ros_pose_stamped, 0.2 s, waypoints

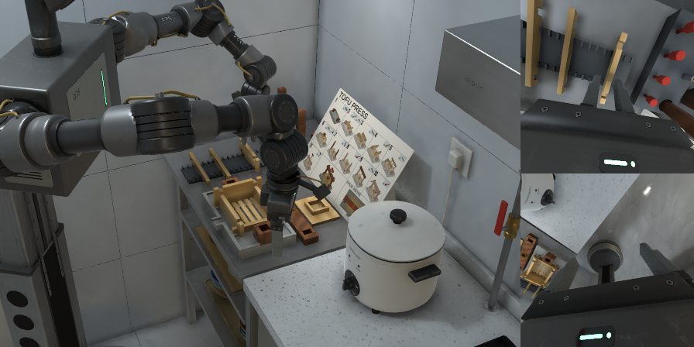R 616 -177 373, 0 0 -100, 0 -100 0, 110. L 375 611 104, -15 19 -97, 78 63 0, 25. Base. Camera 791 -1318 1316, -16 81 -56, 98 19 0
right_pose: {position: {x: 0.6161, y: -0.1769, z: 0.3733}, orientation: {x: -1.000, y: 0.000, z: 0.000, w: 0.000}}
right_gripper: {position: 0.1100}
left_pose: {position: {x: 0.3751, y: 0.6105, z: 0.1039}, orientation: {x: -0.429, y: -0.895, z: -0.054, w: 0.112}}
left_gripper: {position: 0.0251}
base: {forward: 0.0000, left: 0.0000, turn_left: 0.000}

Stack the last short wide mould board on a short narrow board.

right_pose: {position: {x: 0.6164, y: -0.1769, z: 0.3731}, orientation: {x: -1.000, y: 0.000, z: 0.000, w: 0.000}}
left_pose: {position: {x: 0.3741, y: 0.6266, z: 0.0865}, orientation: {x: -0.464, y: -0.876, z: -0.059, w: 0.115}}
